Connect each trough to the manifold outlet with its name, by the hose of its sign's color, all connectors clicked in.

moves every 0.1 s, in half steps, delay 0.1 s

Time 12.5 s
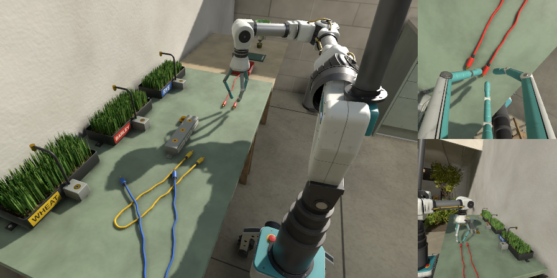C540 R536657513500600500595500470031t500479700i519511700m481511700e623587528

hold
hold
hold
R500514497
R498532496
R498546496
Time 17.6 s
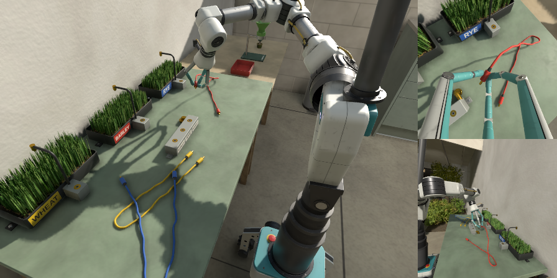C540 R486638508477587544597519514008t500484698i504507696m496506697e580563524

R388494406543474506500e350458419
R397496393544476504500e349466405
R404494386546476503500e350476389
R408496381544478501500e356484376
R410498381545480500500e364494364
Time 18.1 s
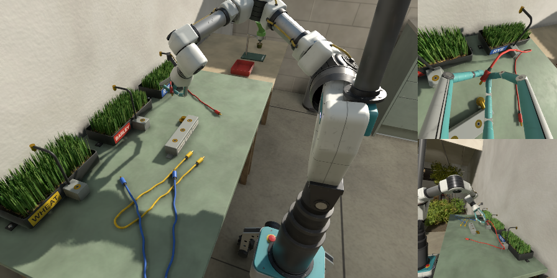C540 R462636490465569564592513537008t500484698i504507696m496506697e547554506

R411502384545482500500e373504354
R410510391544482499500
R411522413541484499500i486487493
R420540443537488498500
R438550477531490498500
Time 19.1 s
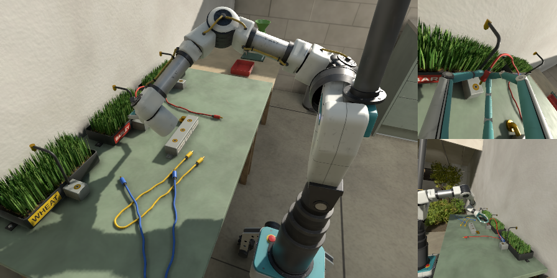C540 R433646471455538581585490552008t500484698i504507696m495506697e513565466

hold
hold
hold
R500508497503498497500t500522492i483485491m519486490
R497516497505498494500t500524491i480484489m521485488
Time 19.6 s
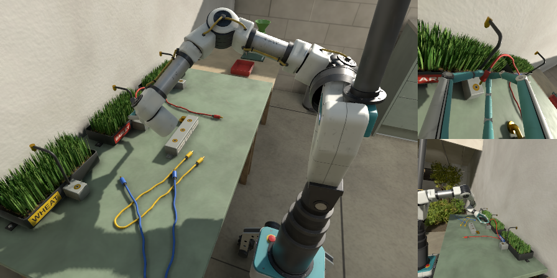C540 R433647471454538581585491552008t500484698i504507696m495506697e513566467

R497524497505496491500m522484488
R496524499505496491500
R497522503
R498518506
R499516504
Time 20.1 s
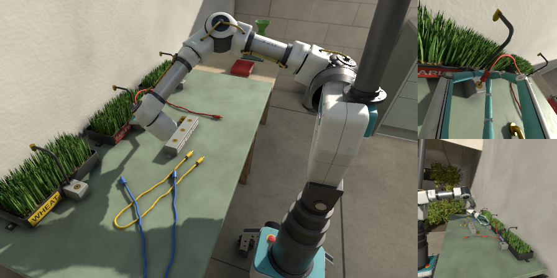C540 R432652472455538581583485554008t500485698i503507696m496506696e512569465

R501510499
R507504493497502503500
R509500487493502505500
R512498484491504508500
R514500481488506508500
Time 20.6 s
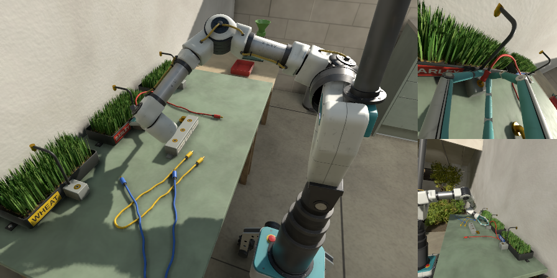C540 R433654471455538580584487553008t500485698i504506696m496506696e512570466

R517502478486508509500
R517504478486506509500
R514510481
R509512487496500502500i479484489
R505512494
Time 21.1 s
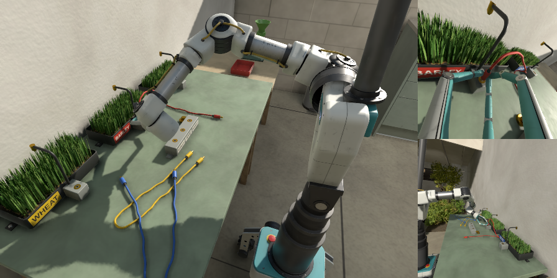C540 R435654469455541579586497550007t500484698i504506696m497506696e512570467

R504510496500500497500
R504510496
hold
hold
hold
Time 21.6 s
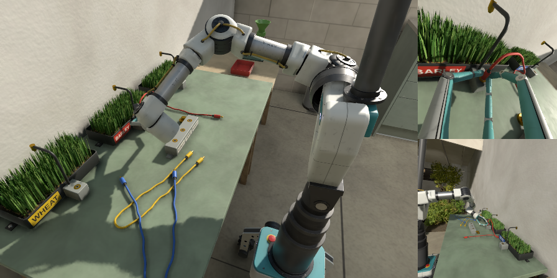C540 R435655469455541579586497550007t500484698i504506696m497506696e512571467

hold
hold
hold
hold
hold
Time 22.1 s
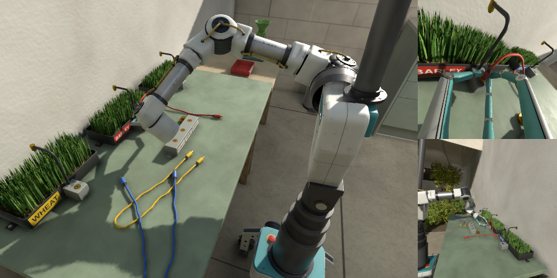C540 R435655469455541579586497550007t500484698i504506696m497506696e512571467

hold
hold
hold
hold
R504502496t500517494i485489492m514489492
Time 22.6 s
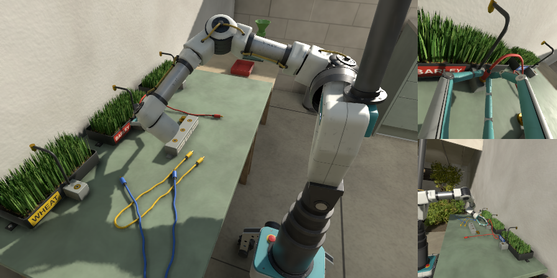C540 R435655469455541579586497550007t500484698i504506696m497506696e512571467

R503500497t500505498i495497498m504497498
R501496499t500499500i501500500m499500500
R501492499497500497500t500499500i501500500m499500500
R499484501480502493500t500499500i501500500m499501500
R497476503461506487500t500499500i501500500m499501500
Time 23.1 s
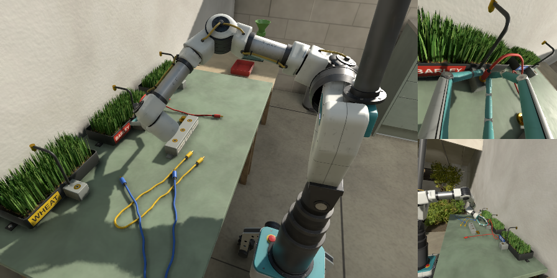C540 R435655469456543579586497550012t500482699i506508697m495507697e512570467

R496468507444508482500t500499500i501500500
R496468507438510480500i501500500
R493468507436512478500
R492470506438512477500t500502500
R491472508438512477500t500503500
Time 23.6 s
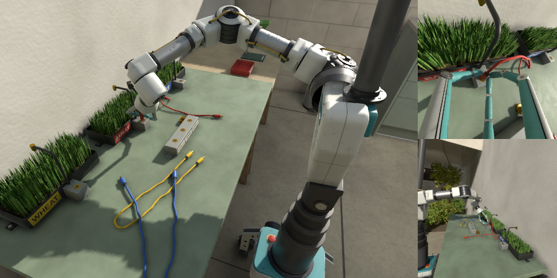C540 R434651469469575558590504544014t500481699i507508697m494508697e520567482

R491474510439512475500t500501500i505501501m494501501
R491476510439514475500
R491478510440516474500t500498500i506501501m493501501
R489480509442516472500i504501501m495501501
R489482509444516472500t500499501i504501502m496501502
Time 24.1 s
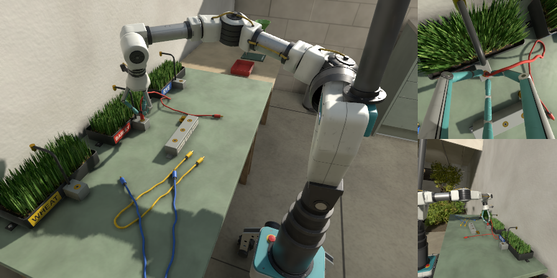C540 R434648469489597521595504532020t500482699i513509698m487509698e524572490

R493486505461510481500m497501501
R499492501i503500501m498500501
hold
hold
R501498499500500500500
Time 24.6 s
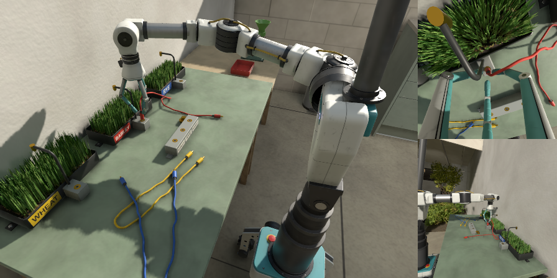C540 R433646469500600499596500526026t500481700i517510700m483510700e521578487

Ri501500500
hold
hold
R501500499t500505500i495497500m504497500
R501502501
R501504501t500505500i495497500m505497500
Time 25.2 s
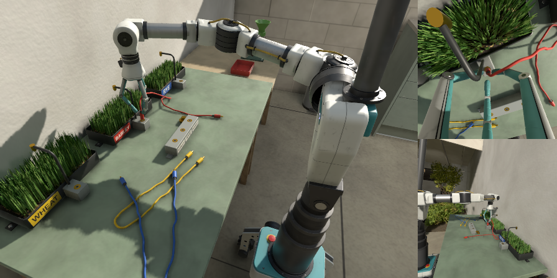C540 R433646469500600499596500526021t500484700i515509700m485508700e521578487

R501504501t500505500i495497500m505498500
R501504501t500501500i499499500m501500500
R501504501t500508497i490494496m509495496
Rt500515494i481489491m519489492
Rt500520492i475486488m524486489
